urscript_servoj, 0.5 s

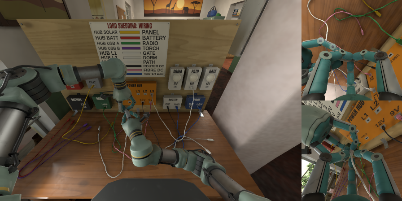R joints 44 5 -73 120 -2 -91 -103, 516 126 230, 92 40 -4, 3 -17 -98, 14, tips 0 -15 145, 14 8 144, -12 7 145. L joints 106 28 -102 86 138 -104 -38, 548 146 225, 0 -2 -100, 60 80 -2, 8, tips 0 12 132, 8 -1 132, -12 -11 132. Torso joints 359. Base. Head 0 36. Camera 114 2 609, 81 0 -59, 0 -100 0
servoj([0.7693, 0.0959, -1.2712, 2.0873, -0.0336, -1.5894, -1.7914]) # right
rq_move(229) # right
set_thumb([0.000, -0.015, 0.145]) # right
set_index([0.014, 0.008, 0.144]) # right
set_middle([-0.012, 0.007, 0.145]) # right
servoj([1.8540, 0.4938, -1.7781, 1.5095, 2.4001, -1.8154, -0.6591]) # left
rq_move(241) # left
set_thumb([0.000, 0.012, 0.132]) # left
set_index([0.008, -0.001, 0.132]) # left
set_middle([-0.012, -0.011, 0.132]) # left
set_torso([0.359])
set_base([0.000, 0.000, 0.0000])
set_head([0.0011, 0.6279])

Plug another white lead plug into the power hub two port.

servoj([0.7746, 0.0964, -1.2698, 2.0787, -0.0310, -1.5811, -1.7903]) # right
rq_move(233) # right
set_thumb([0.000, -0.014, 0.146]) # right
set_index([0.010, 0.006, 0.145]) # right
set_middle([-0.010, 0.006, 0.145]) # right
rq_move(255) # left
set_thumb([0.000, 0.008, 0.130]) # left
set_index([0.002, -0.001, 0.128]) # left
set_middle([-0.007, -0.004, 0.128]) # left
